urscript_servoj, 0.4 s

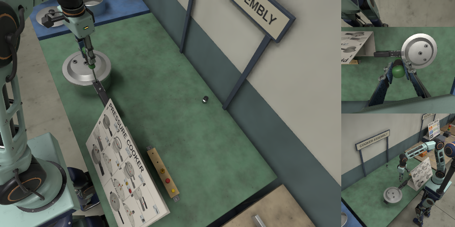R joints -17 17 41 100 -12 67 -134, 318 349 1168, -1 1 -100, -26 97 1, 30. Torso joints 443. Base. Camera 246 -271 1767, 32 39 -86, 86 -49 10
servoj([-0.2901, 0.3020, 0.7082, 1.7461, -0.2017, 1.1708, -2.3446])
rq_move(199)
set_torso([0.443])
set_base([0.000, 0.000, 0.0000])

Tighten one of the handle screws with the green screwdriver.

servoj([-0.3859, 0.2917, 0.5914, 1.7387, -0.1649, 1.1682, -1.6954])
rq_move(216)
set_base([0.000, 0.000, 0.0001])
